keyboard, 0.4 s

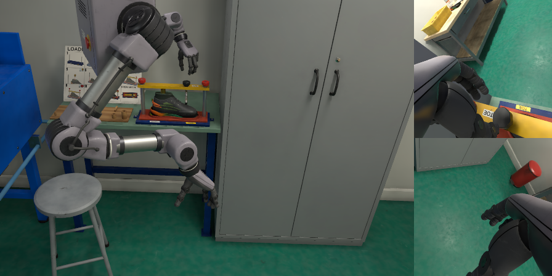R -11 809 944, -22 96 -20, 84 29 47, 96, tips 15 -12 123, 26 105 124, 5 106 125, -16 106 122, -40 102 103. L -72 644 1709, 0 100 1, -69 -1 72, 45, tips 15 -17 125, 23 -77 125, 5 -77 125, -11 -40 66, -27 -38 59. Base. Camera 1691, 2 51 86, 100 -4 0

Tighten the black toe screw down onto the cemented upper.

L> r28 s1
